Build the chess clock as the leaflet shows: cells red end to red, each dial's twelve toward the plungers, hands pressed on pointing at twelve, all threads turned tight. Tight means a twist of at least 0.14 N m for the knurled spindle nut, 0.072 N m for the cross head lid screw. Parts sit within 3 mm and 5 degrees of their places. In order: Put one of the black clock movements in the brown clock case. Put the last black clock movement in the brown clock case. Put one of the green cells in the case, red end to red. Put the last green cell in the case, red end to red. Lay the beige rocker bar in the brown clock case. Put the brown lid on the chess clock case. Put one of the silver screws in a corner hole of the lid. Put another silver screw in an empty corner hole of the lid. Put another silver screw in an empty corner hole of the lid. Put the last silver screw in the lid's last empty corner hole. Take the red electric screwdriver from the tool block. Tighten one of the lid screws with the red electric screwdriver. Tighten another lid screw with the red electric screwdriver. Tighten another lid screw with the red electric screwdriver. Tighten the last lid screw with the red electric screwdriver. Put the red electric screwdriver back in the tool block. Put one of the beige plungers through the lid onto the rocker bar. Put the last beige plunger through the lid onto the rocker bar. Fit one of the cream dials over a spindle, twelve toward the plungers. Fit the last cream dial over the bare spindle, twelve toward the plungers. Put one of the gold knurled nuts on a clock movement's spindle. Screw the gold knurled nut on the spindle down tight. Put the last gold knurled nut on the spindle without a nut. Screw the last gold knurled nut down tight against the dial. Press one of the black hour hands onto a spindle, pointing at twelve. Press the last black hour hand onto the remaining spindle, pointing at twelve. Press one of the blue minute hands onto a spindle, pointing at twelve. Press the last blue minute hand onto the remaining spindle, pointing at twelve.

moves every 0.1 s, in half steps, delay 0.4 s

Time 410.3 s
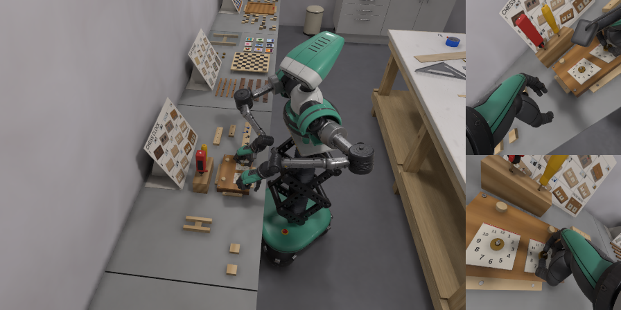C543 R513812564500600499414500551008t517532606i518563608m507545562r490543556l478541551e512756633 L518791506500600500597500476044t515483624i524423625m507423625r490460566l479461559e624726488

R498498501501380502500t500497500i500502499e469482599
R499498498502380499500i500502500
R499498498502382499500
R497498499500382500500m500499502r500499502l500499501e490468595
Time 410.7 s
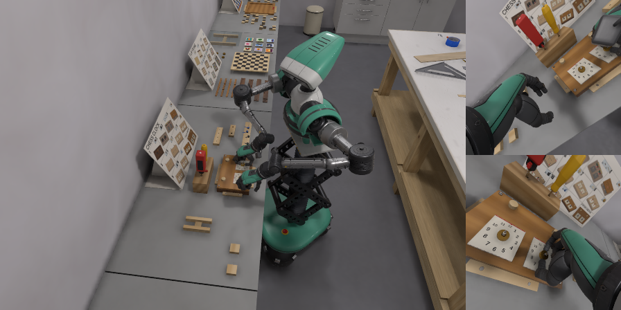C543 R513812564500600500401500489012t518528606i517566608m507545562r490543556l478541551e508752644 L518791506500600501597500477044t515483624i524423625m507423625r490460566l479461559e624726488

R498500501499384498500m500499507r500499504l500499503
R497498502499398498500m500498507
R496498500499414498500m500499507r500499506l501499505
R496498498499422498500m500500505
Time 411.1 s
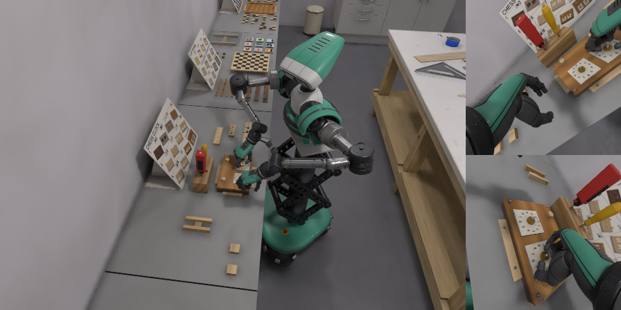C543 R513812564500600501434501425015t518527606i517568608m507545563r490542556l478541551e504748663 L518791506500600501597500477044t515483624i524423625m507423625r490460566l479461559e624726488

R495498496499424498500m500501504r500499505l500500503
R498500497499426498500r500500502l500500502
R501500497501424497500r500500502e503552482
R502500499502410499500l501500501e508578463
